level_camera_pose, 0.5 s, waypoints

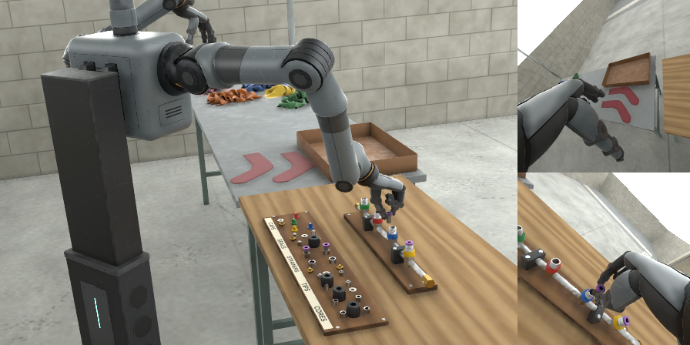R 303 712 1607, 9 100 3, 94 -10 32, 4, tips 16 33 123, 25 62 124, 6 45 63, -13 42 57. L -217 310 2186, 0 100 0, -61 0 -79, 96, tips 17 13 122, 29 -106 123, 6 -107 125, -18 -107 121. Base. Camera 841, -2 34 94, 100 7 0
R576678652509600503594490532004t500500500i500500500m500500500r500500500 L446578797500600500439500421096t500500500i500500500m500500500r500500500 B500500500

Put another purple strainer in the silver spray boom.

R579679652510599503594489532000t502507498i499494498r500500499 L446578796
